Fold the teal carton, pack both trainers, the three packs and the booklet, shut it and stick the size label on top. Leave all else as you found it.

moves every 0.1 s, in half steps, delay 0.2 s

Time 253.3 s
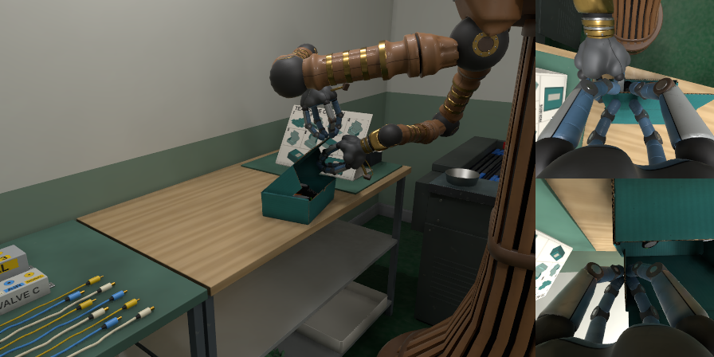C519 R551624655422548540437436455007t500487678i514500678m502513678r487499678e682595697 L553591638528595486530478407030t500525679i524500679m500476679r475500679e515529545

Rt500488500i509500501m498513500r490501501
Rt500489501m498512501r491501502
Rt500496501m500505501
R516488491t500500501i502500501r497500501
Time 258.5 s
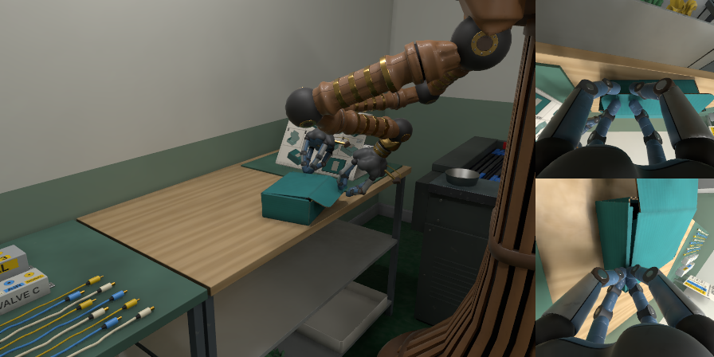C519 R539633665460574446417446486000t500493679i510503679m500511680r490502680e668566721 L570639627444578528518544412030t500525679i524500679m500475679r475500679e525552554

L475532512518500537500
L467522514517500532500
L465512515512500525500
L471506512506500515500
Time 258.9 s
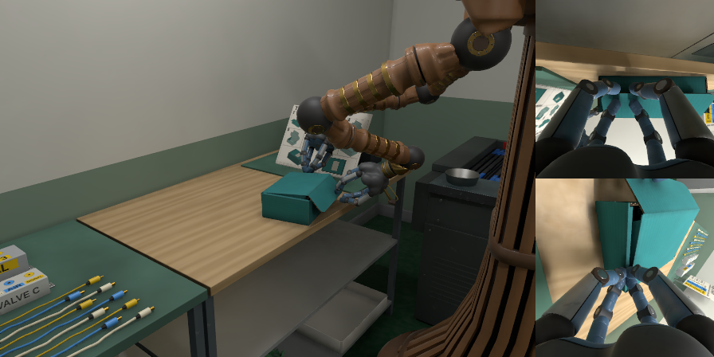C519 R539633665460574446417446486000t500494679i510503679m500511680r490502680e668566721 L566645629425555537504559420030t500525679i524500679m500476679r475501679e533559564

Lr497497502
Lm498496502r496496502
Lm498495502r495496503
L490496501m497494502r494495503
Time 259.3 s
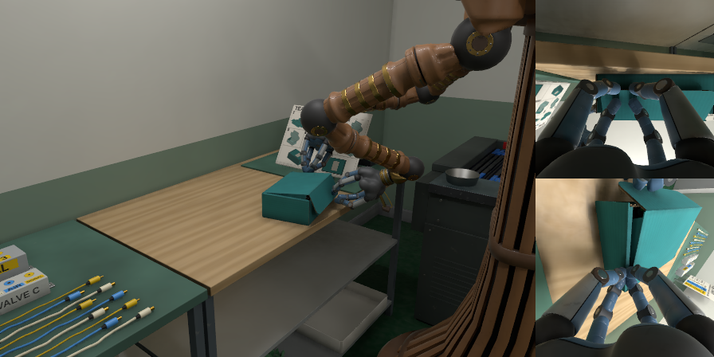C519 R539633665460574446417446486000t500493679i510503679m500511680r490502680e667566721 L563646631421547540498563422027t500525679i524500679m502478678r479502677e536561567

L501480494m497494503r493495503e497490505
L514462487500498500500m497494502r493496503e496488507
L513450489497498494500e486478497
L506440494492498486500m501500500r498501501e472464485
L494432499488498480500m502503499r502502499e459452471
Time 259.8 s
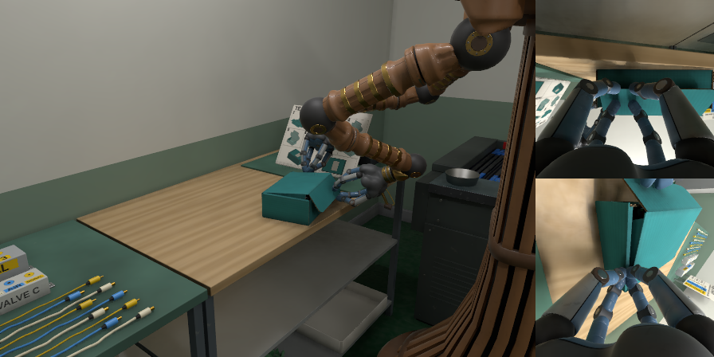C519 R539633666460574446417446486000t500493679i510503679m500511680r490502680e668566721 L565642630421547540498563422032t500525679i525500679m499473680r474498680e536560568

L487428502488500475500r503503498e454446459
L480426507487500474500e454444455
L475428509487498477500i500499499e459446457
L472438510491498484500r501500500e469454465
